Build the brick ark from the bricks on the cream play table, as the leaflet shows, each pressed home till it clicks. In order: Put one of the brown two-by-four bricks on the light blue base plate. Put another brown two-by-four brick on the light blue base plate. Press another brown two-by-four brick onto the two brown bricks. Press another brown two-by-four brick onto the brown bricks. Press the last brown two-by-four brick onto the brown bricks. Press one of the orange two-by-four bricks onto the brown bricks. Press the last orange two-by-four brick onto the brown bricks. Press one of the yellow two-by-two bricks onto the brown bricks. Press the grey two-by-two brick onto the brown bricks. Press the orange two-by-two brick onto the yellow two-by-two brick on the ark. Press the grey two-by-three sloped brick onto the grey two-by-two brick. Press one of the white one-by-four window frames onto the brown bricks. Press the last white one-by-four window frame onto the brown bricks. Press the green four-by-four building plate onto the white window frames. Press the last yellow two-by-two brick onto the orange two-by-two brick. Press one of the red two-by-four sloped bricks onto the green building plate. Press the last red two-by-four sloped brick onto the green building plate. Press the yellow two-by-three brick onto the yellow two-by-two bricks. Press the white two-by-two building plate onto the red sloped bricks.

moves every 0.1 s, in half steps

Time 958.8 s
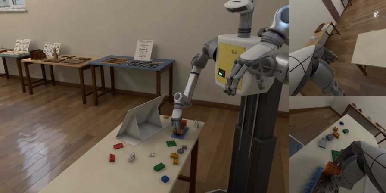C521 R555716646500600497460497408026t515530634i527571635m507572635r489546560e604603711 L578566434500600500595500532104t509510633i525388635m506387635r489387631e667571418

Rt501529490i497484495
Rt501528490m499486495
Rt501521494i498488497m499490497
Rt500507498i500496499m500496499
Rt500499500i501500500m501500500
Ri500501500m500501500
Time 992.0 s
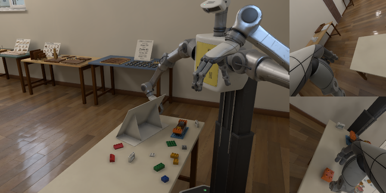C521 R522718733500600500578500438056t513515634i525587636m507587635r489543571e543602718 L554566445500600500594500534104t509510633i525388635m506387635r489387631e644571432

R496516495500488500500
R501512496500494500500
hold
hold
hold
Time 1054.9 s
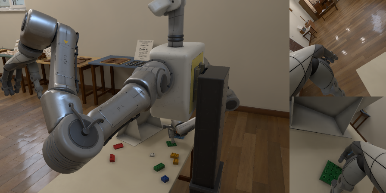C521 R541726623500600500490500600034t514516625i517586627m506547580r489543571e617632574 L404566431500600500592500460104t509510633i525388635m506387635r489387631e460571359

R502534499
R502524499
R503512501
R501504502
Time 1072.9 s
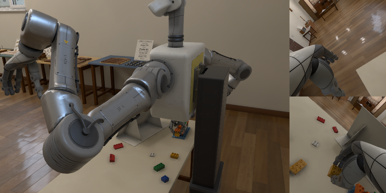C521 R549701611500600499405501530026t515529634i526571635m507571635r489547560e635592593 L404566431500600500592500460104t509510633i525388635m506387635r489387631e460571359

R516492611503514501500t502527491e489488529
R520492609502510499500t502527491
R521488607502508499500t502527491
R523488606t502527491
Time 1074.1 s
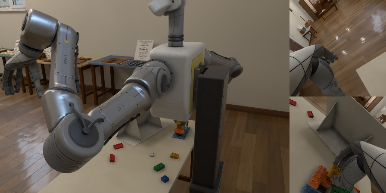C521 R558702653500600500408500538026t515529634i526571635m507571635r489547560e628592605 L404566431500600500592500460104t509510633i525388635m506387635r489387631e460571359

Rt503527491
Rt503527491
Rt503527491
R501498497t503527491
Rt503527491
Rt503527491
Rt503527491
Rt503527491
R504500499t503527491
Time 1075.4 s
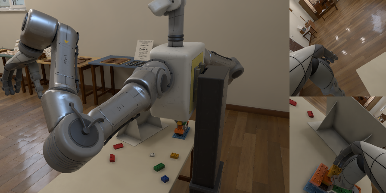C521 R560702652499600500408499540026t515529634i526571635m507571635r489547560e629593603 L404566431500600500592500460104t509510633i525388635m506387635r489387631e460571359

R506512500t503527491
R501514502t503527491
R501508502t503527491
R501504502t503527491
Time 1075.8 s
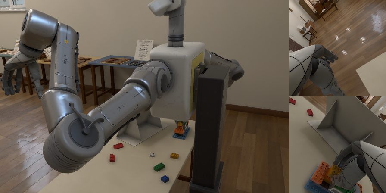C521 R561705652499600500408499540026t515529634i526571635m507571635r489547560e629595602 L404566431500600500592500460104t509510633i525388635m506387635r489387631e460571359

R503502501t503527491
R502502499t503527491
Rt503527491
Rt503527491
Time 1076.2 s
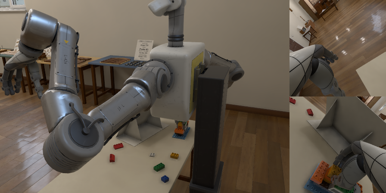C521 R561705652499600500408499540026t515529634i526571635m507571635r489547560e629596601 L404566431500600500592500460104t509510633i525388635m506387635r489387631e460571359

R500500500t503527491
Rt503527491
R500502500t503527491
R500508500t503527491
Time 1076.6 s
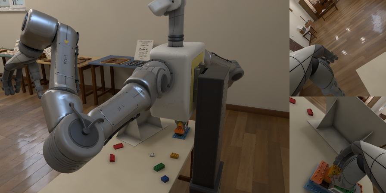C521 R561705652499600500408499540026t515529634i526571635m507571635r489547560e629596602 L404566431500600500592500460104t509510633i525388635m506387635r489387631e460571359

R500512500t503527491
R502516499t503527491
R502518499t503528490i498485495m499487495
Rt504529490
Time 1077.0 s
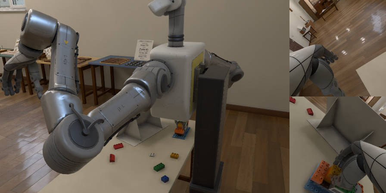C521 R561707652499600500408499540025t515528633i526570635m507571634r489547560e628597601 L404566430500600500592500460104t509510633i525388635m506387635r489387631e460571359

R502508499t504531489
R502502499t504533488i497484495m499486495
R502500499t504533488
R502500499t504533487m499486494
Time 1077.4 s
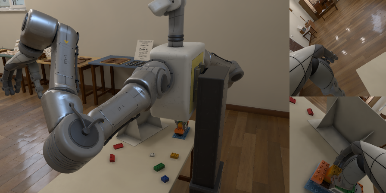C521 R561706652499600500408499540026t515529634i525570635m507571635r489547560e629597601 L404566431500600500592500460104t509510633i525388635m506387635r489387631e460571359

Rt504533488
Rt504532488
Rt504531489
Rt502516496i499492498m500493498
Rt500501500i500500501m500499500
Rt500499500i500501500m500501500
hold
Ri500501499m500501499
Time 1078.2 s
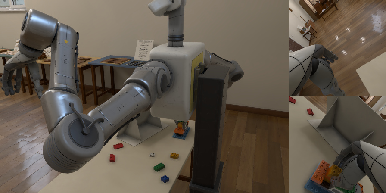C521 R561706652499600500408499540030t515527634i525572636m507573635r489547560e629597601 L404566431500600500592500460104t509510633i525388635m506387635r489387631e460571359

Rt500499500m500501500
Rt499496500i500505500m500505500
Rt499492500i500509500m500509500r500498505
Rt499495500i500507500m500506500
Ri500503500r500499506
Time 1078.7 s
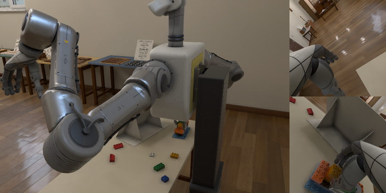C521 R561706652499600500408499540044t514520634i525581635m507581635r489545564e629597601 L404566431500600500592500460104t509510633i525388635m506387635r489387631e460571359

Rr500499506
hold
Rr500499503
hold
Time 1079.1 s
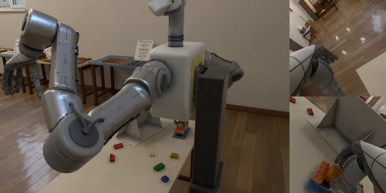C521 R561706652499600500408499540044t514520634i525581635m507581635r489544570e629597601 L404566431500600500592500460104t509510633i525388635m506387635r489387631e460571359

R500492500
R500480500r500500501
R500464500
R499448498
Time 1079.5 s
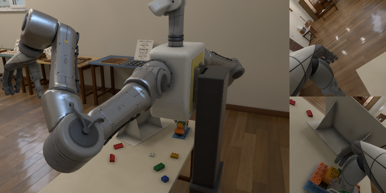C521 R561701652499600500408499540044t514520634i525581635m507581635r489544571e630593602 L404566431500600500592500460104t509510633i525388635m506387635r489387631e460571359

R499452498
R501476497
hold
hold
hold
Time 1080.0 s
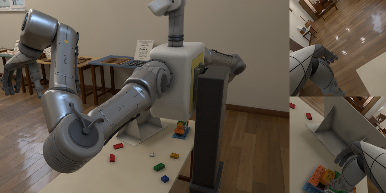C521 R561696652499600500408499540044t514520634i525581635m507581635r489544571e631587603 L404566431500600500592500460104t509510633i525388635m506387635r489387631e460571359

Ri500501501m500499500
R500498500t499493502i499509502m499490496
Rt497482502i495520502m499474478
Rt496475500i494525499m500469457
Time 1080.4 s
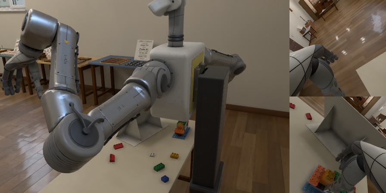C521 R561696652499600500408499540055t511507636i522598638m506559619r489544571e631587603 L404566431500600500592500460104t509510633i525388635m506387635r489387631e460571359

Rt497478497i494520496m500480458
Ri496510497m500494472
Rm501499489
Ri499503499m501500495
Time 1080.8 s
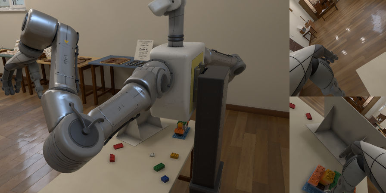C521 R561696652499600500408499540073t509490633i517612635m506546582r489544571e631587603 L404566431500600500592500460104t509510633i525388635m506387635r489387631e460571359

hold
R494498494498504501500t501507501i499496501
R484494482498512501500t501508501
R471494470498522501500t501507501i500496501
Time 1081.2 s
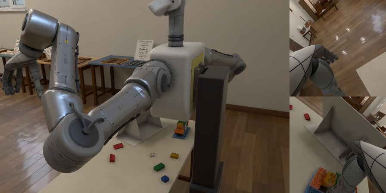C521 R558696650499600499411499546064t510497634i516608635m507547580r489544571e631587603 L404566431500600500592500460104t509510633i525388635m506387635r489387631e460571359

R457498460498532501500i500495500
R449504454496536501500t500502500i500495500
R446506453497538503500t500503501i500497501
R445508455499538503500t500513501i500489502m500500498r500500497
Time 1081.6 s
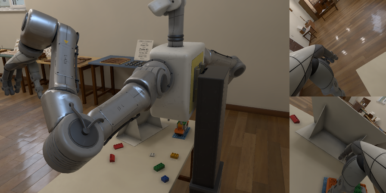C521 R547697640497600497427500568058t510501635i516603636m507547580r489544571e631590603 L404566431500600500592500460104t509510633i525388635m506387635r489387631e460571359

R446510457499536503500t500501500i500499500m500501500r500499500e485548494
R446510459497536503500t499507500i500492500m500500499r500500499e479556494
R445510461497536503500t500515500i501484500m500500497r500500497e479568482
R444510464497536503500t500518500i501482500e474580473
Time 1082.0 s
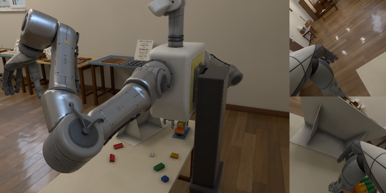C521 R535699632493600496448500585036t513515635i517586637m507547577r489544568e627602600 L404566431500600500592500460104t509510633i525388635m506387635r489387631e460571359

R442510465499538503500t498489498i500512498m500500502r500500502e466586469
R442510465499538503500
R441510469499536503500
R440512472499536503500
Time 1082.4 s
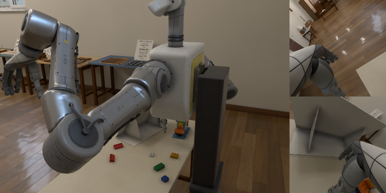C521 R522701625490599497473500596058t510501633i516602635m507547580r489544571e619621592 L404566431500600500592500460104t509510633i525388635m506387635r489387631e460571359

R440512472499538503500t500498500i500501500
R441512473499538503500
R439510476499536504500e423578458
R438510478501536504500e417572460
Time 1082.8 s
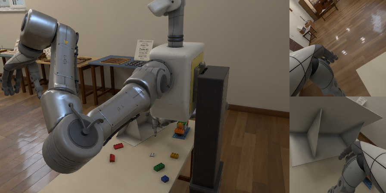C521 R509704619487599500501500600059t510499634i516603635m507547580r489544571e604639582 L404566431500600500592500460104t509510633i525388635m506387635r489387631e460571359

R438512478501538502500e410568456
R439512480499538503500e405560456
R437512483499538504500e404552458
R438512485501538504500e401546461
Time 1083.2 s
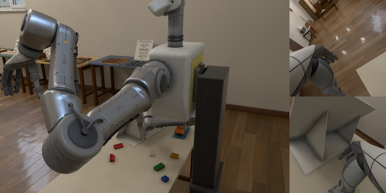C521 R495707615484599503529501596059t510499634i516603635m507547580r489544571e585652572 L404566431500600500592500460104t509510633i525388635m506387635r489387631e460571359

R438510485503538503500e399538464
R437510487501536504500
R435512490501536504500
R434512492501538504500
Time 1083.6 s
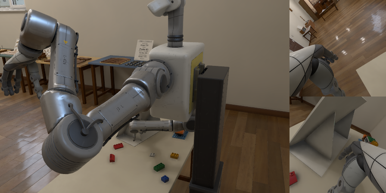C521 R481709612483598509554501584059t510499634i516603635m507547580r489544571e563659565 L404566431500600500592500460104t509510633i525388635m506387635r489387631e460571359

R432510493503538501500
R431510496503538501500
R432512499503536503500e394496493
R432514499503536503500e394490497
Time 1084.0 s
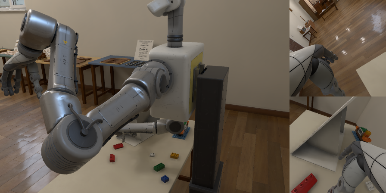C521 R466712612485598516575501566059t510499634i516603635m507547580r489544571e540660561 L404566431500600500592500460104t509510633i525388635m506387635r489387631e460571359

R431516502503538503500e391482502
R435518501503536503500e396476511
R440522503503530503500e408474520
R455526504501524502500e427476522
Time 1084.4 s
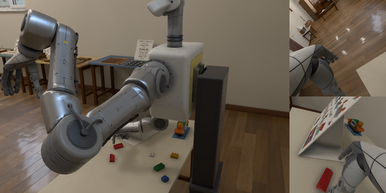C521 R452717612488597521589501545059t510499634i516603635m507547580r489544571e518655563 L404566431500600500592500460104t509510633i525388635m506387635r489387631e460571359

R472526503499516503500e449480517
R486520503501508502500e470486510
hold
hold
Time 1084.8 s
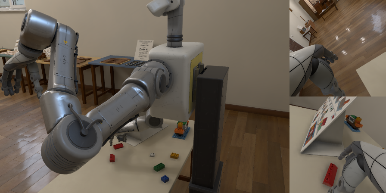C521 R449720613489597523592501540059t510499634i516603635m507547580r489544571e511653565 L404566431500600500592500460104t509510633i525388635m506387635r489387631e460571359

R502498499498500501500
hold
R503500501
hold
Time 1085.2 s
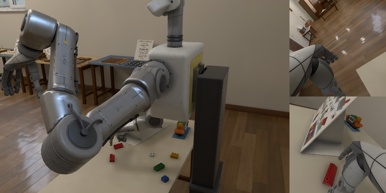C521 R449720612489597522592501540059t510499634i516603635m507547580r489544571e511653565 L404566431500600500592500460104t509510633i525388635m506387635r489387631e460571359

hold
R503498503
hold
R503500503
hold
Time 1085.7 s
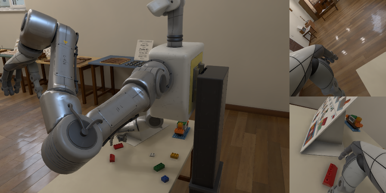C521 R449721613489597522592501540059t510499634i516603635m507547580r489544571e511653565 L404566431500600500592500460104t509510633i525388635m506387635r489387631e460571359

hold
R504502499t500503500i500498500
R506510498501502502500t501506500i500494500
R506528498t502509500i500491500
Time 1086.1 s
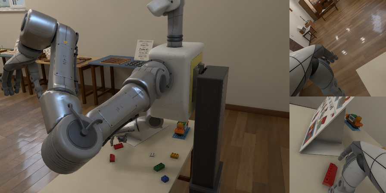C521 R450722613489597522592502539053t511504634i516598635m507547580r489544571e511653565 L404566431500600500592500460104t509510633i525388635m506387635r489387631e460571359

R504540501t502510500i500490500
R503532501t502510500i500490500
R502516499t501505500i500495500
Rt501504500i500499500
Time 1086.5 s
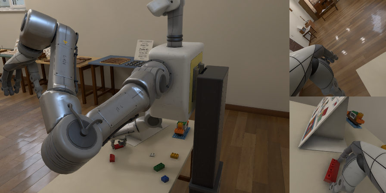C521 R450728613489597522592502539040t512512634i516589635m507547580r489544571e509652565 L404566431500600500592500460104t509510633i525388635m506387635r489387631e460571359

Rt501511499i501487499m500500499r500500499
Rt501525497i502473496m500500497r500500497
R503500501t503536492i504463491m500500496
Rt503536492r500500497
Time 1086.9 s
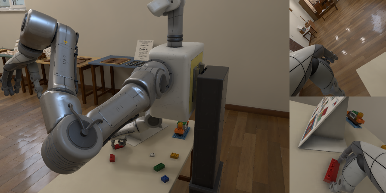C521 R450728613488597522592502539037t513514634i517587635m507547576r489544568e510652565 L404566431500600500592500460104t509510633i525388635m506387635r489387631e460571359

R504496501t503536492m500500497r500500497
R511478501500498500500t503536492m500500497r500500497
R522456501500496500500t503536492m500500497r500500497
R547440501500494500500t503535492i502466492m500500497r500501497
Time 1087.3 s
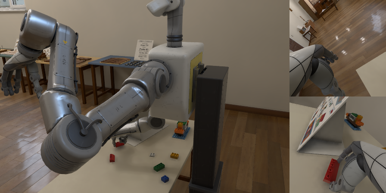C521 R453722612488597522591502541025t514522633i518578634m507547573r489544564e514654564 L404566431500600500592500460104t509510633i525388635m506387635r489387631e460571359

R575436503500490500500t503533493i502468493m500500497r500501497
R595446506500488500500t497484504i497518505m500500503r500499508e609528498
R602456508502486499500t495474506i496527507m500498506e613522503
R585470508501488497500i497522504m500500503r500500506e589512502
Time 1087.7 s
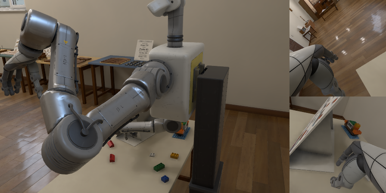C521 R472711613485597521587502549025t514521635i516580636m507546576r490543571e536660563 L404566431500600500592500460104t509510633i525388635m506387635r489387631e460571359

R544486504m500501505r500501502
R511498503
hold
R500492500500498500500t500498500i501501500
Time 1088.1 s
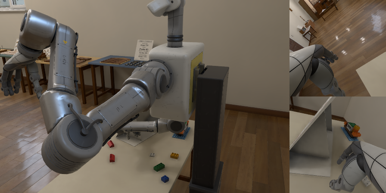C521 R475710614486597521586502551032t513518634i516584636m507547580r490544572e542660563 L404566431500600500592500460104t509510633i525388635m506387635r489387631e460571359

R499470496498496501500t499495500i500505500
R492454490497490499500t499492500i500508500
R477458480494480496500t499490500i500510500
R462474475491472492500t498490500i500510500
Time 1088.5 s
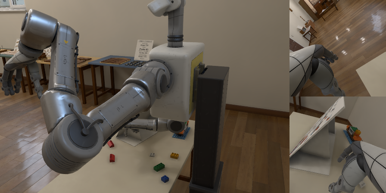C521 R471702610486598516580502560046t512508634i516594636m507547580r490544572e541660563 L404566431500600500592500460104t509510633i525388635m506387635r489387631e460571359

R457490472491468492500t498490500i500510500
R458502476491466492500e484496520
R460508482492464490500
R461510485492466490500
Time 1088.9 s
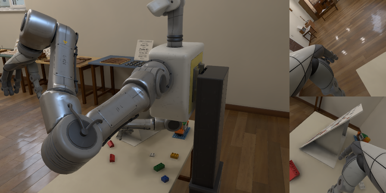C521 R462703605491599507563500578059t510500634i516602636m507547580r490544572e537659567 L404566431500600500592500460104t509510633i525388635m506387635r489387631e460571359

R460510488493466492500
R460510492493466492500
R461510498493466492500
R463512502494466489500
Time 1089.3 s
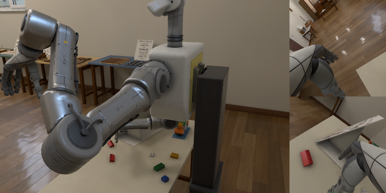C521 R453706603497600501541500591059t510500634i516602636m507547580r490544572e532658571 L404566431500600500592500460104t509510633i525388635m506387635r489387631e460571359

R464510506496466489500
R463510508497466491500e476488535
R464510512497466491500
R465512516497466491500
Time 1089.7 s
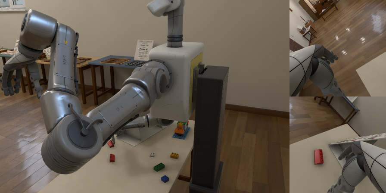C521 R445708605506600500517499599059t510500634i516602636m507547580r490544572e527655578 L404566431500600500592500460104t509510633i525388635m506387635r489387631e460571359

R465512520499466490500
R466510524499466490500
R467510528499466490500
R468512532501466489500
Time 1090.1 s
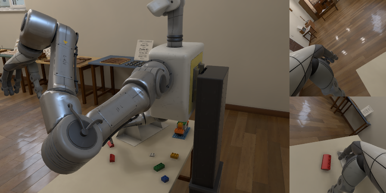C521 R438711610515599502491499600059t510500634i516602636m507547580r490544572e521652585 L404566431500600500592500460104t509510633i525388635m506387635r489387631e460571359

R467514534503466491500
R468516538503468491500
R475522538502470493500
R480526534503476495500
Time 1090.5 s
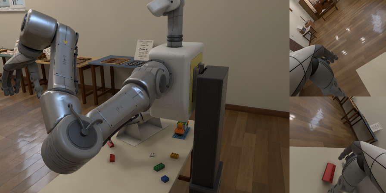C521 R431716618522597509469499595059t510500634i516602636m507547580r490544572e516648590 L404566431500600500592500460104t509510633i525388635m506387635r489387631e460571359

R489530523501484497500
R494528513500490500500e485492507
R499516504
hold
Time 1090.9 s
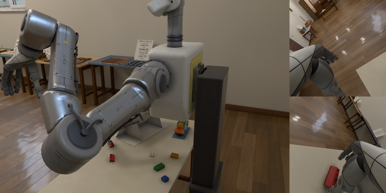C521 R429721621523597510463499593059t510500634i516602636m507547580r490544572e513647592 L404566431500600500592500460104t509510633i525388635m506387635r489387631e460571359

hold
hold
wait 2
R500498500
hold
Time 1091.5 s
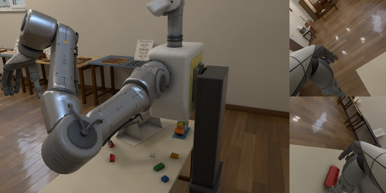C521 R429720621522597510463499593059t510500634i516602636m507547580r490544572e514647592 L404566431500600500592500460104t509510633i525388635m506387635r489387631e460571359

hold
hold
R509502503i500499500
R515508508t500503500i500495500
R513518506t501506500i500492500
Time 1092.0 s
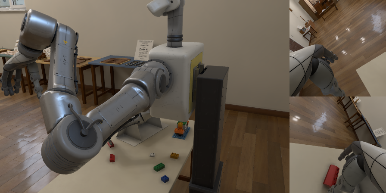C521 R431722621522597510463499593055t511502634i516599636m507547580r490544572e515647592 L404566431500600500592500460104t509510633i525388635m506387635r489387631e460571359

R508524504t501508500i500490500
R504528501t501508500i500490500
R502526499502500499500t501508500i500490500
R500518500t501508500i500496500
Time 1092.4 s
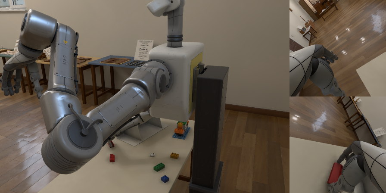C521 R431728621523597511463498593040t512511634i516587636m507547580r490544572e513647590 L404566431500600500592500460104t509510633i525388635m506387635r489387631e460571359

R500510500t499498500
Rt500510499i501487498m500500499r500500498
Rt501524497i503473495m500500496r500500497
Rt502536493i504465491r500500497
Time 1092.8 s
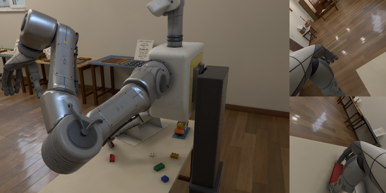C521 R431729622523597511463498593039t512511634i516585635m507547577r490544569e512647589 L404566431500600500592500460104t509510633i525388635m506387635r489387631e460571359

Rt502535493m500500497r500500497
Rt503537492i504465490m500500497r500500497
R503498501t502536492m500500497r500500497
R503486501t502536492m500500497r500500497
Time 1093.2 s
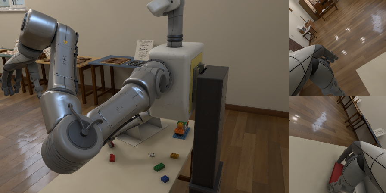C521 R431728621523597511463498593038t512512634i516585635m507547573r490544566e512647589 L404566431500600500592500460104t509510633i525388635m506387635r489387631e460571359

R503470501t502535493m500500497r500501497
R503450501t502534493i504467491m500500497r500501497
R502440499t502532494i504468492m500500497r500501497
R502458499t502530495i503470493m500501497
